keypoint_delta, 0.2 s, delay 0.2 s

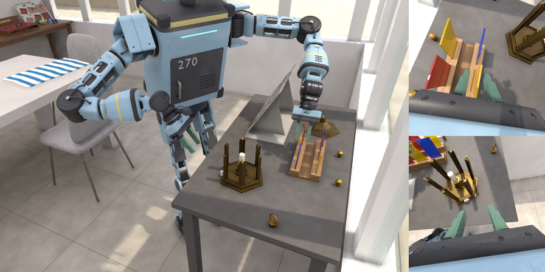R -63 632 898, 55 81 -20, -35 0 -94, 50. L 378 697 1015, -23 83 -51, -92 0 40, 32. Base. Camera 806, -2 55 84, 100 4 0

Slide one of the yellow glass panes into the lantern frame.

R500500500 L500500500529500487471500513 B500500500
